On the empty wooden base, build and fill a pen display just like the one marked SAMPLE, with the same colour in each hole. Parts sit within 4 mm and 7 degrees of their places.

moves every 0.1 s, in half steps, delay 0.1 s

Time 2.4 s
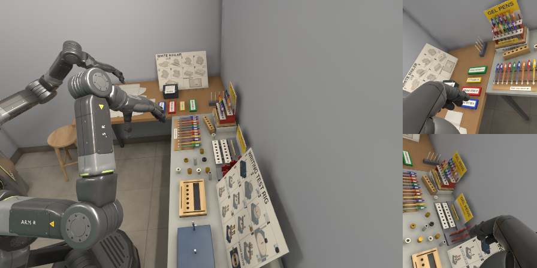C542 R451605380500600501569499572096t515488623i521606624m504606625r487607622l472604602e438610304 L385625483500600500431500428096t515512623i521394624m504394625r487393622l472396602e303623469

R497472500e501476507 L497472500e506478495
R496482501e502490509 L497484500499500501500e506492495
Re501500510 Le507498496
R497498500499500501500
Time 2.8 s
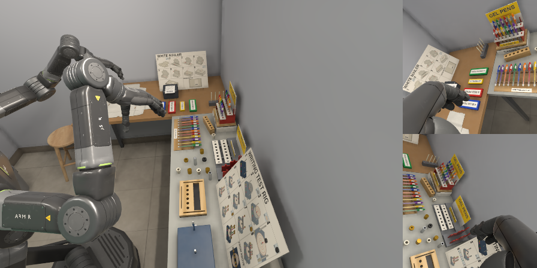C542 R451601380500600501569499572096t515488623i521606624m504606625r487607622l472604602e439606305 L385620483500600500431500428096t515512623i521394624m504394625r487393622l472396602e304618468

hold
hold
hold
hold
Li501500500r500507501l500501501
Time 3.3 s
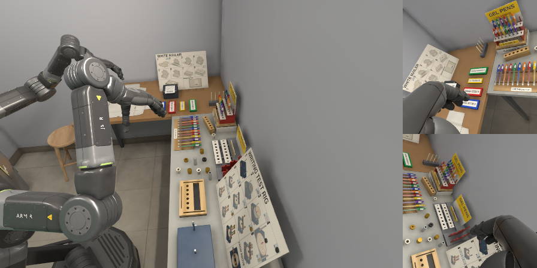C542 R451601380499600500569500572096t515488623i521606624m504606625r487607622l472604602e439606306 L385620483499600500431499427096t515512623i521394624m504394625r487393622l472396602e305619468

Li502500500m501500500r500533498l502518507
Lm502500500r501561474l505549500
Li502500500r502553453l507562474
Lr500528452l504541454
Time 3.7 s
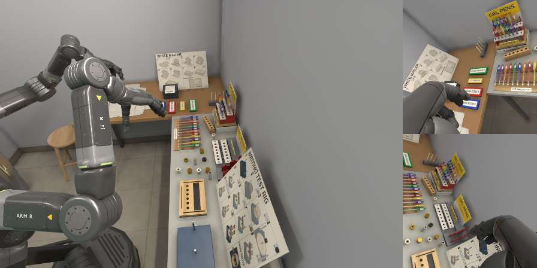C542 R451601380499600500569500572096t515488623i521606624m504606625r487607622l472604602e439606306 L385620483499600500431499427096t515512623i523394624m505394625r490446607l476434607e305619468

Lr501506475l501514462
Ll500500481
L497498500r501500498l501500497
L492504500t500495501i500508501m500505500r500500496l501499497
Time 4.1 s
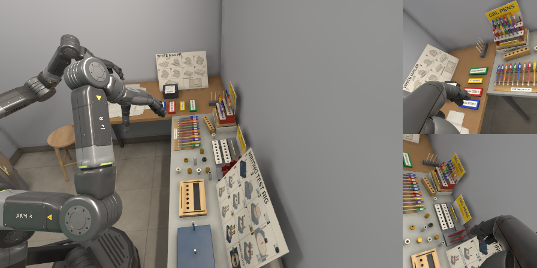C542 R451601380499600500569500572096t515488623i521606624m504606625r487607622l472604602e439606306 L385620483499600500431499427096t515512623i524395624m506394625r490460570l478461562e305619468

L480516499500496497500t500490501i500514501m500511500
L466530498500494497500t500489501i500514500m500512500
L449546498499490499500t500487500i500511500m500512500r500500499
L438556497497488497500t500488500i500512500m500512500
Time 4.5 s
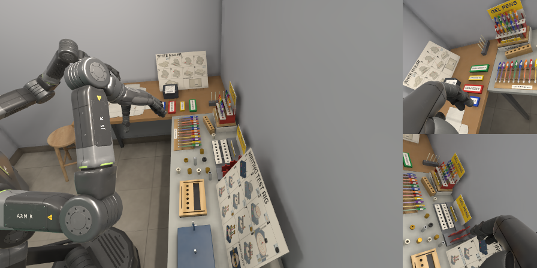C542 R451601380499600500569500572096t515488623i521606624m504606625r487607622l472604602e439606306 L381625482501600500433500426079t515501624i524410625m506406625r490460567l479461560e301622469

L431564498497488497500t500488500i500513500m500512500
L428568498497488497500t500487500i500506500m500512500
L428572498497486497500i500505500m500505500
L429570497497486497500t500497500m500505500
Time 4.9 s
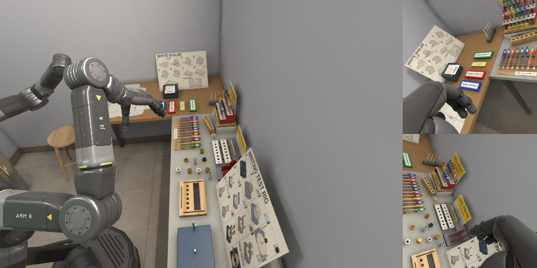C542 R451600380499600500569500572096t515488623i521606624m504606625r487607622l472604602e439606306 L367639482503600499441501420049t515485624i524422625m506421625r490460566l479461560e287633470

L429570497497486497500t500498500
L431566495497486497500t500495499i500503499m500504499r500500499l500500499
L436562496497488497500t500499500i499500500m500501500l500501500
L448550496499490499500i500499500
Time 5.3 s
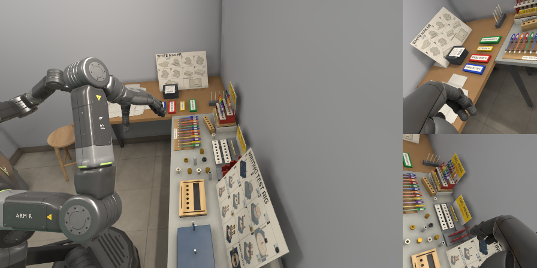C542 R451600380499600500569500572096t515488623i521606624m504606625r487607622l472604602e439606306 L353654481506600497449501414040t515481624i524426625m506425625r490460566l479461559e269642467

L462536497499494499500t500501500
L477520499500496500500
L489508499500498500500
hold
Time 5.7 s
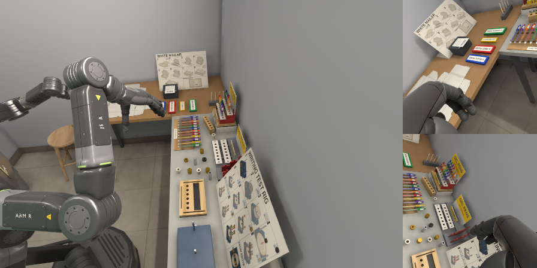C542 R451600380499600500569500572096t515488623i521606624m504606625r487607622l472604602e439606306 L346661481507600497453501412042t515481624i524424625m506424625r490460566l479461560e258644464

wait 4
L497498497
hold
hold
hold
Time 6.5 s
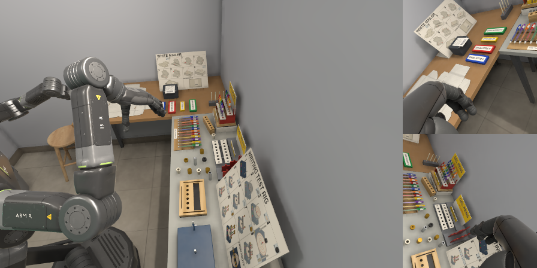C542 R451600380500600500569500572096t515488623i521606624m504606625r487607622l472604602e439606306 L346661481507600497453501412042t515481624i524424625m506424625r490460566l479461560e258644464

B501501498
B505504493
L497498500 B512508485
B519512476
B526516467
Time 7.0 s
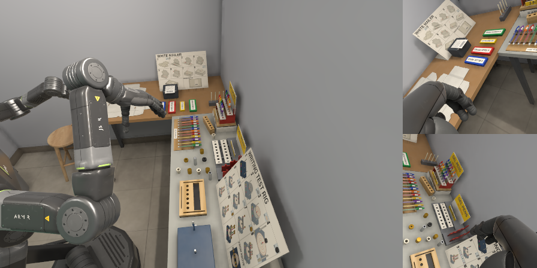C542 R452600379500600501571500571096t515488623i521606624m504606625r487607622l472604602e438606306 L349660481507600498451501413042t515481624i524424625m506424625r490460566l479461560e260644468

B532520459
B538524452
B543526446
B549529439
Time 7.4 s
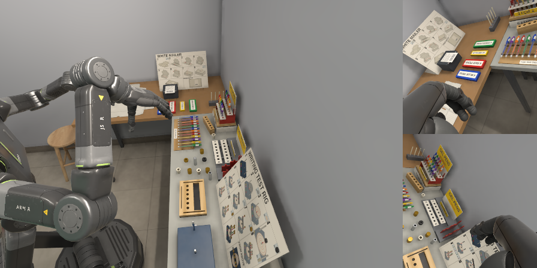C542 R457600379500600500578500563096t515488623i521606624m504606625r487607622l472604602e436606307 L366661492507600496442501419042t515481624i524424625m506424625r490460566l479461560e277644488

B552531434
B557534428
B560535425
B562536422
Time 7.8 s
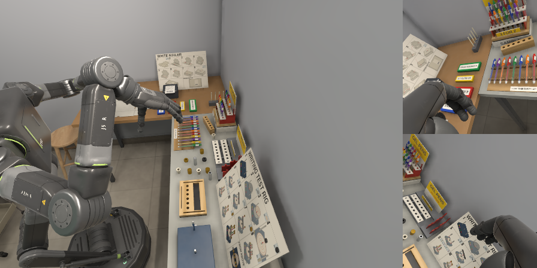C542 R466600375500600500589500546096t515488623i521606624m504606625r487607622l472604602e431606309 L399661504506600495427501431042t515481624i524424625m506424625r490460566l479461560e310644517

B563536422
B564536421
B563536421
B562536422
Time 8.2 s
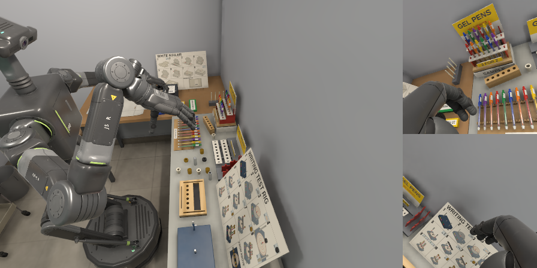C542 R477600370500600500597500525096t515488623i521606624m504606625r487607622l472604602e427606313 L441661511505600494413501450042t515481624i524424625m506424625r490460566l479461560e357644543

B561535424
B558534427
B554532432
B550530437
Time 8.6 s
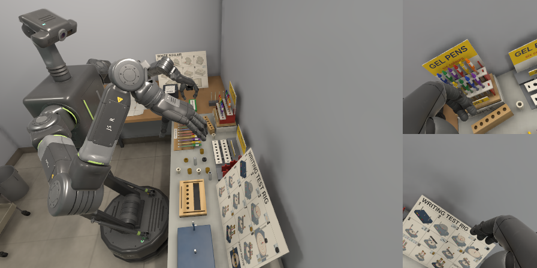C542 R485600362500600500600500502096t515488623i521606624m504606625r487607622l472604602e424606318 L482661508503600493404501471042t515481624i524424625m506424625r490460566l479461560e407644557

B546527443
B540524449
B534521456
B529518463
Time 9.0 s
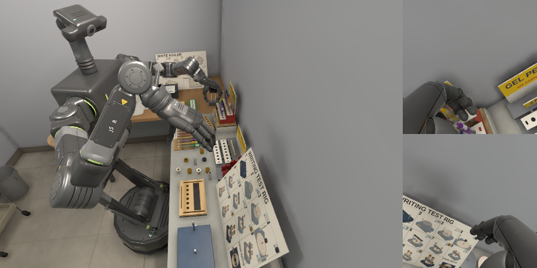C542 R491600355500600500599500485096t515488623i521606624m504606625r487607622l472604602e422606321 L512661499502600492401501488042t515481624i524424625m506424625r490460566l479461560e447644561

B522514471
B515510480
B508506489
hold
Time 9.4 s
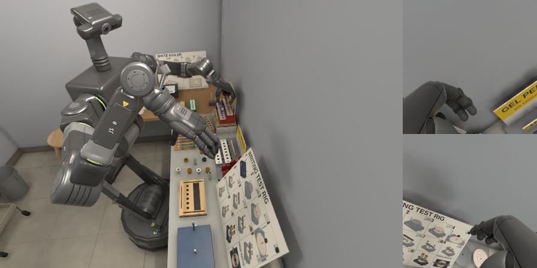C542 R493601350500600500597500476096t515488623i521606624m504606625r487607622l472604602e421606323 L527661492501600492400501497042t515481624i524424625m506424625r490460566l479461560e468644560

hold
hold
hold
hold
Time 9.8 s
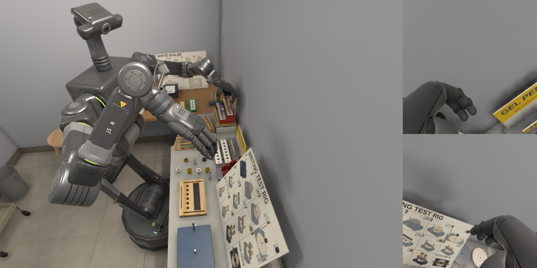C542 R492600350500600500597500476096t515488623i521606624m504606625r487607622l472604602e421606324 L527661491501600492400501497042t515481624i524424625m506424625r490460566l479461560e469644560

hold
hold
hold
hold
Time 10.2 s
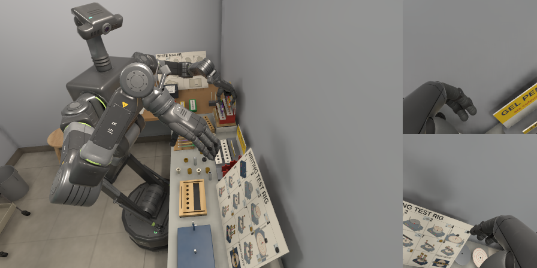C542 R493601350500600501597500476096t515488623i521606624m504606625r487607622l472604602e422606324 L528661491501600492400501497042t515481624i524424625m506424625r490460566l479461560e469644559

L489484515497496503500
L483470532493492507500
L475454553488486508500
L466442566484484512500
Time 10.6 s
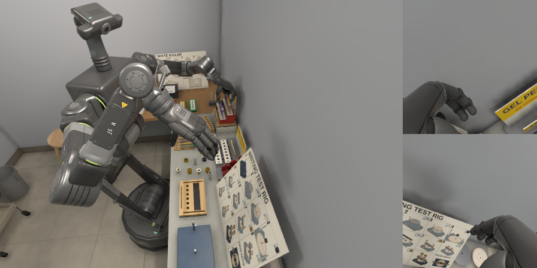C542 R492601350500600501597500476096t515488623i521606624m504606625r487607622l472604602e422606324 L526658494499599490400499494042t515481624i524424625m506424625r490460566l479461560e468642562

L460436577482482513500
L458442582482482513500
L466462566490486509500
L474484548494492505500
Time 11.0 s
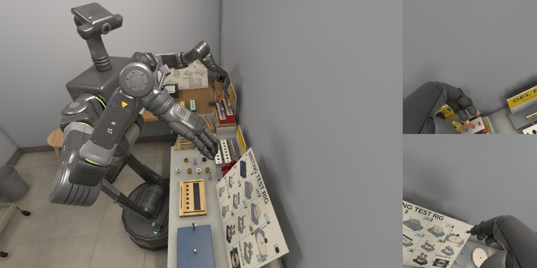C542 R492600350500600501597500476096t515488623i521606624m504606625r487607622l472604602e422606324 L518647508493597478402489483042t515481624i524424625m506424625r490460566l479461560e458633574

L480496537496494504500
L480498537498494504500e442428540
L480496537498496504500e426378543
L480502534499498501500e416322530
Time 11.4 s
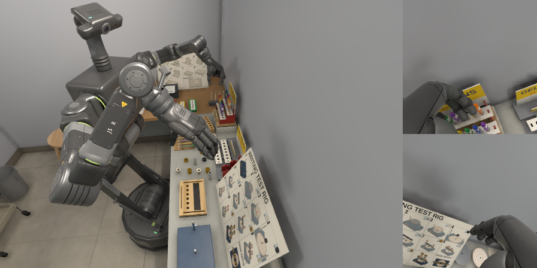C542 R492600350500600501597500476096t515488623i521606624m504606625r487607622l472604602e421606324 L513645517491596474404485478042t515481624i524424625m506424625r490460566l479461560e446622582

L480510534499498501500e420322508
L478514539499496499500e431368493
L478518539499496499500
L478526539500496500500
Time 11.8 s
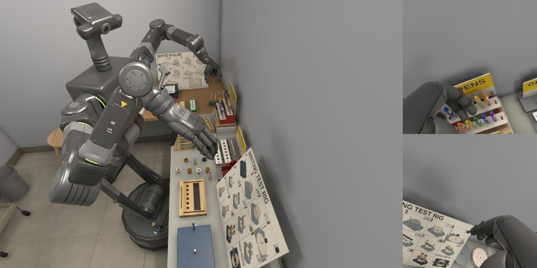C542 R492600350500600500597500476096t515488623i521606624m504606625r487607622l472604602e422606324 L509647525491596473404484476042t515481624i524424625m506424625r490460566l479461560e431590585

L475554541501494499500
L474582537504494496500
L478598517507496493500
L485606498509496492500
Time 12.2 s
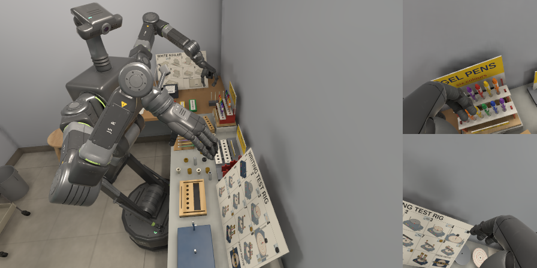C542 R492600350500600500597500476096t515488623i521606624m504606625r487607622l472604602e422606324 L504658533493596474405486472042t515481624i524424625m506424625r490460566l479461560e423583584

L489608485509496492500
L492608485509496492500
L492608485510498491500
L492606485510498491500
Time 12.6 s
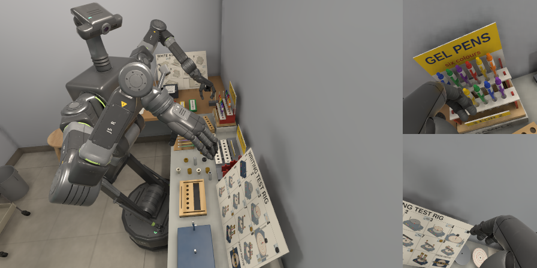C542 R492600350500600500597500476096t515488623i521606624m504606625r487607622l472604602e422606324 L502680532499598479405493469042t515481624i524424625m506424625r490460566l479461560e431595586

L492600485509498492500
L495590488506496495500
L497568494504498496500
L499544496
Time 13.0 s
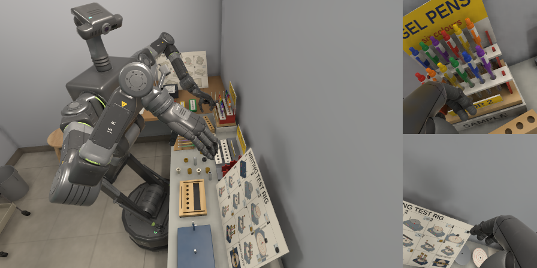C542 R492600350500600500597500476096t515488623i521606624m504606625r487607622l472604602e422606324 L500702529504599485406499467042t515481624i524424625m506424625r490460566l479461560e438613586

L500520497
hold
hold
hold
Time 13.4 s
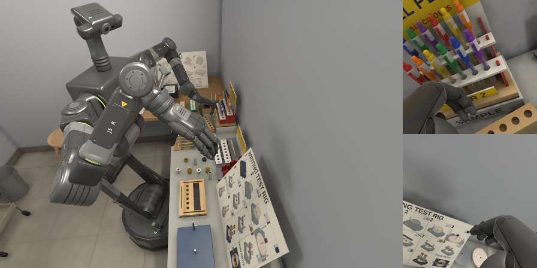C542 R492600350500600500597500476096t515488623i521606624m504606625r487607622l472604602e422606324 L500708529505599486406500467042t515481624i524424625m506424625r490460566l479461560e440619585

hold
hold
L501498499
hold
hold
L500498500
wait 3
Le493508501
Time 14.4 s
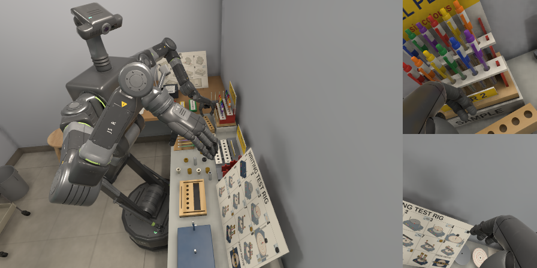C542 R492600350500600500597500476096t515488623i521606624m504606625r487607622l472604602e422606324 L501708529505599486406500467042t515481624i524424625m506424625r490460566l479461560e440619585

hold
Le490512501
hold
Le487510504
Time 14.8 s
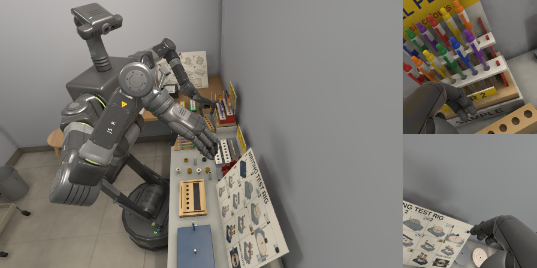C542 R492600350500600500597500476096t515488623i521606624m504606625r487607622l472604602e422606324 L501708529505599486406500467042t515481624i524424625m506424625r490460566l479461560e439620585

Le484514504
Le483518502
Le484520501
Le477526502
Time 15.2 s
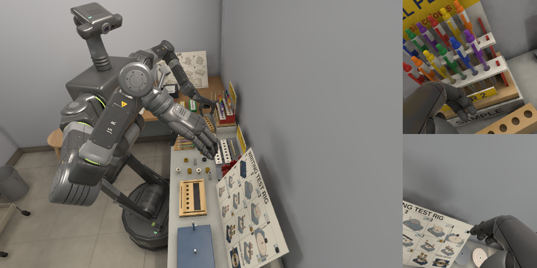C542 R492600350500600500597500476096t515488623i521606624m504606625r487607622l472604602e422606324 L501708529505599486406500467042t515481624i524424625m506424625r490460566l479461560e436623586

Le472536499
Le466540498
hold
hold
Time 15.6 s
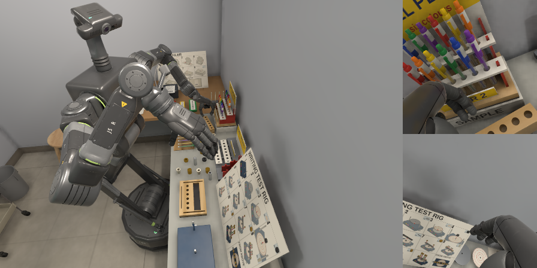C542 R492600350500600500597500476096t515488623i521606624m504606625r487607622l472604602e422606324 L501708529505599486406500467042t515481624i524424625m506424625r490460566l479461560e430629586

hold
L501502499
L501518499
L500536497
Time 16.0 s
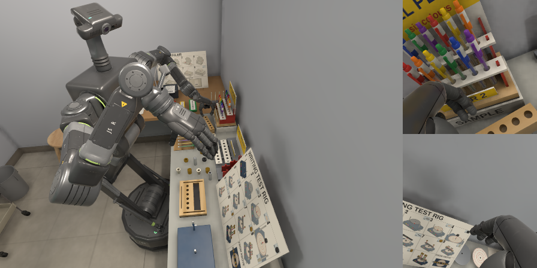C542 R492600350500600500597500476096t515488623i521606624m504606625r487607622l472604602e422606324 L501708529505599486406500467042t515481624i524424625m506424625r490460566l479461560e429631586

L502548496
L502548496
L502544496
L499534496
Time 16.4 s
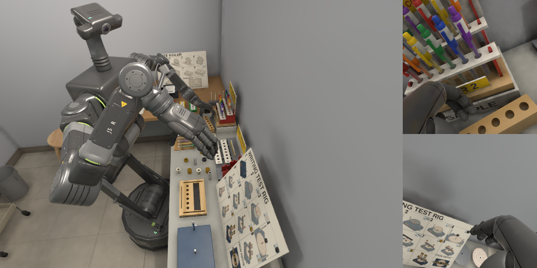C542 R492600350500600500597500476096t515488623i521606624m504606625r487607622l472604602e422606324 L501718528505599486406500467042t515481624i524424625m506424625r490460566l479461560e426641583

L500518497
hold
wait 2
Lt500496500i500504500m500505500
hold
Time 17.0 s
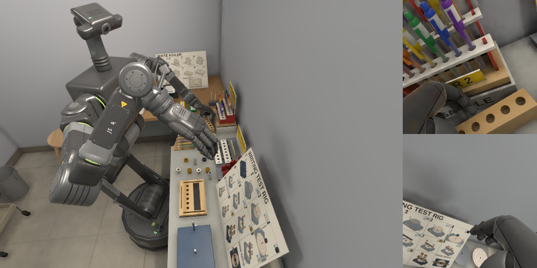C542 R492600350500600500597500476096t515488623i521606624m504606625r487607622l472604602e422606324 L501722528505599486406500467042t515481624i524424625m506424625r490460566l479461560e425646581

Lt500496500i500505500m501505500
Lt500497500i500504500m501505500
Lt500497500i500504500m500505500
Lt500497500i500504500m500505500
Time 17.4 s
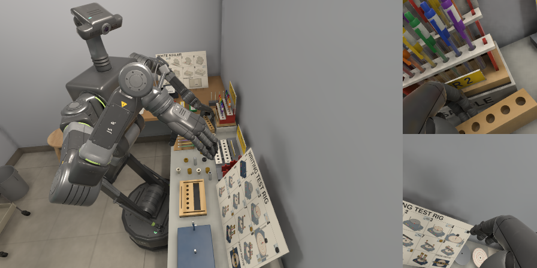C542 R492600350500600500597500476096t515488623i521606624m504606625r487607622l472604602e422606324 L501722528505599486406500467032t515477624i524430625m507431625r490460566l479461560e425646581

Lt500497500i500504500m500503500
Lt500501500i500505500m500500499
Lt500498500i500501500m500502499
Lt500491498i499502499m500505498r500499499l500499498
Lt501485497i499504498m499507498r500500497l501500497
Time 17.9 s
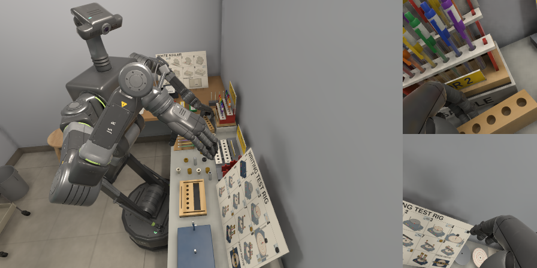C542 R492600350500600500597500476096t515488623i521606624m504606625r487607622l472604602e422606324 L501722528505599486406500467028t515477624i524434626m507434625r490460566l479461560e425646581

Lt501485496i499505498m499507498r500500497l501499497
L500500500t501486497i499506499m499508498r500500497l501499497
Lr500500497
L500492500r500500497l500500498
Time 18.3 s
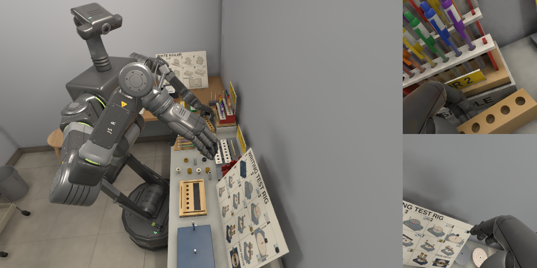C542 R492600350500600500597500476096t515488623i521606624m504606625r487607622l472604602e422606324 L501722528505599486406500467025t515475624i523434625m506435625r490460562l479460556e425646581

L500480500r500500497l500500498
L500462500
L500450500r500499497l500499498
L499448499
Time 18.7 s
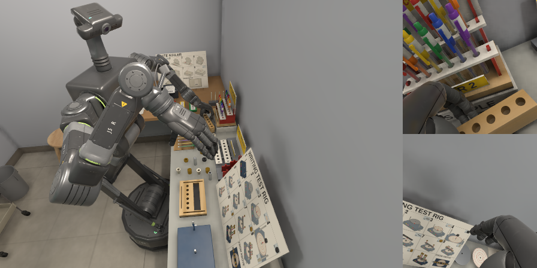C542 R492600350500600500597500476096t515488623i521606624m504606625r487607622l472604602e422606324 L501717528505599486406500467025t515475624i523434625m506435625r490460559l479460553e425643582

L499458499
L500472500t500486497r500499499l500499499
hold
hold
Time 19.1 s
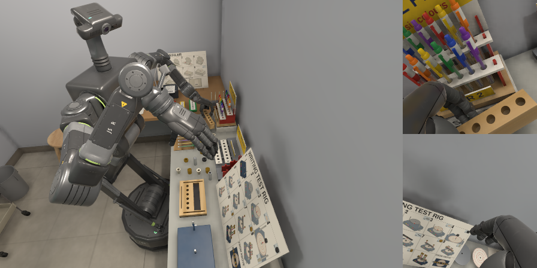C542 R492600350500600500597500476096t515488623i521606624m504606625r487607622l472604602e422606324 L501709528505599486406500467025t515475624i523434625m506435625r490459557l478459551e428635585

Lr499499499
hold
L499490490499502501500
L497476476498506504500
L496460457500512506500
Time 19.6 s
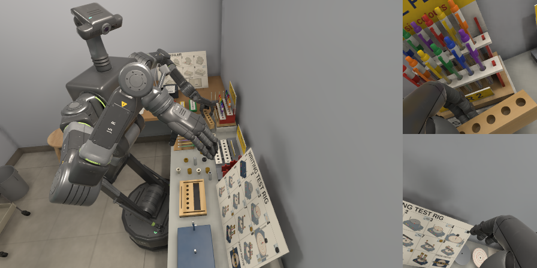C542 R492600350500600500597500476096t515488623i521606624m504606625r487607622l472604602e422606324 L501708527504599485405499468025t515475624i523434625m506435625r490458556l478458551e428635585

L494448437498516507500
L492450420498516507500
L490460406498514507500
L488476395498510504500
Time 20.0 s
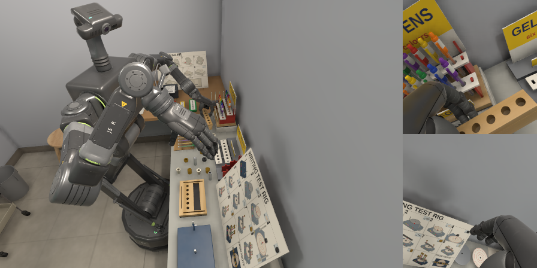C542 R492600350500600500597500476096t515488623i521606624m504606625r487607622l472604602e422606324 L500699513498599485403495478025t515475624i523434625m506435626r490458556l478458551e432639583

L487488390498508504500
L487496388
L487498388499504501500e549586399
L487498388499504501500
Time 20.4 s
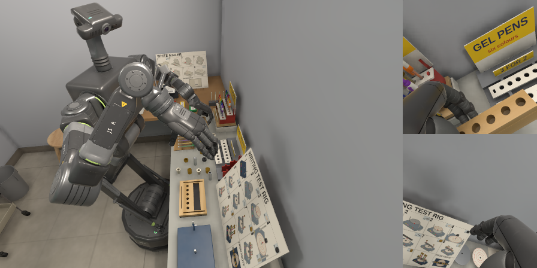C542 R492600350500600500597500476096t515488623i521606624m504606625r487607622l472604602e422606324 L497697490495599484402492483025t515475624i523434625m506435626r490458556l478458551e440661567

L488498392499504501500
L487498390499504501500
L485498392499504501500
L485498392500504503500e536530391
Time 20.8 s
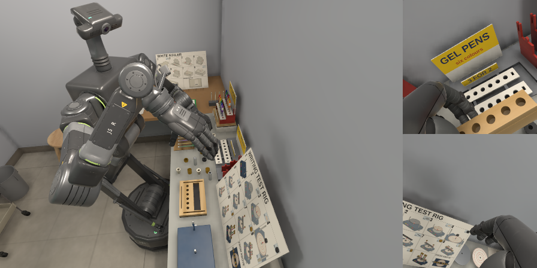C542 R492600350500600500597500476096t515488623i521606624m504606625r487607622l472604602e422606324 L495697467493598484401491486025t515475624i523434625m506435626r490458556l478458551e450675544

L485498392500504503500e532520392
L487498393499504501500e525514394
L487498393e518510395
L487498393499504501500e513502396
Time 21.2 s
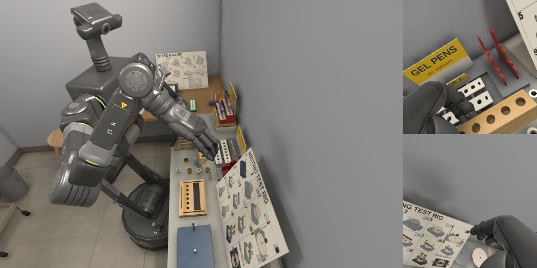C542 R492601349500600501597500476096t515488623i521606624m504606625r487607622l472604602e422606324 L492697444491598484401489489025t515475624i523434625m506435626r490458556l478458551e456680522

L485496392499504501500e509496397
L485498392499504501500e506490400
L487498393499504501500e503488402
L485506395499504501500e510478413
